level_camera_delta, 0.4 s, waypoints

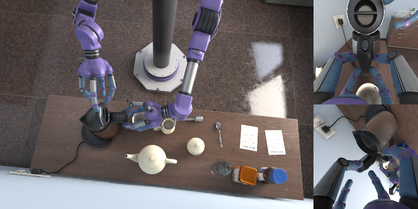R -234 930 302, 5 65 -76, 100 0 7, 30, tips 0 -25 179, 79 0 179, 0 25 179, -79 0 179. L -134 1085 256, -95 30 -10, -28 -67 68, 46, tips 0 36 179, 36 -5 179, 2 -30 178, -27 1 177. Camera 1232, 1 96 29, 100 -1 0

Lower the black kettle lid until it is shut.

R499511487501505494501t500500500i500500500m500500500r500500499 L500500500500500500485t499484493i477511489m494518491r513491494
